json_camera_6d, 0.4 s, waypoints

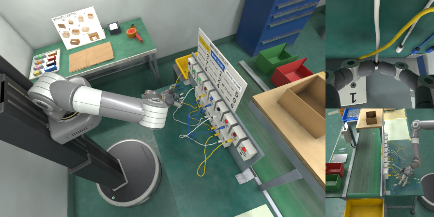R 119 -73 1205, 70 -3 71, -48 -76 43, 4, tips 0 -20 159, 30 105 171, 0 8 161, -30 104 172. Base. Camera 1781, -13 -54 -83
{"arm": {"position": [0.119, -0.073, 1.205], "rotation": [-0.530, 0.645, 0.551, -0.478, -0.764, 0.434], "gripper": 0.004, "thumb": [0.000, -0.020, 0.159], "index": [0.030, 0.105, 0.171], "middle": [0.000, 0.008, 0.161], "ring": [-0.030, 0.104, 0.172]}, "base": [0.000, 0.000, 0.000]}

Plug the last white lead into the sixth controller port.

{"arm": {"position": [0.106, -0.104, 1.182], "rotation": [-0.548, 0.619, 0.563, -0.487, -0.783, 0.387], "gripper": 0.000, "thumb": [0.000, -0.010, 0.154], "index": [0.030, 0.098, 0.175], "middle": [0.000, -0.008, 0.152], "ring": [-0.030, 0.096, 0.176]}, "base": [0.000, 0.000, 0.000]}
